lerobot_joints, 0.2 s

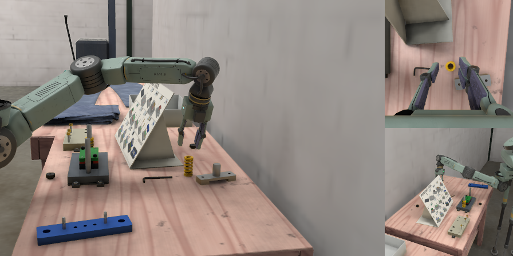R joints -22 115 94 75 -100 -107 62, 798 -86 118, 5 36 -93, 93 -35 -8, 44. Torso joints 604. Base. Camera 48 -1152 497, 56 79 -25, 82 -57 4
{"j1.pos": -22.4, "j2.pos": 115.5, "j3.pos": 94.1, "j4.pos": 75.1, "j5.pos": -99.9, "j6.pos": -107.2, "j7.pos": 62.0, "grip.pos": 37, "t1.pos": 604.2, "forward.pos": 0.0, "left.pos": 0.0, "turn_left.pos": 0.0}

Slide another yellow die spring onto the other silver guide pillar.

{"j1.pos": -26.9, "j2.pos": 113.1, "j3.pos": 89.0, "j4.pos": 75.9, "j5.pos": -102.7, "j6.pos": -104.3, "j7.pos": 67.5, "grip.pos": 37, "t1.pos": 604.0, "forward.pos": 0.0, "left.pos": 0.0, "turn_left.pos": 0.0}
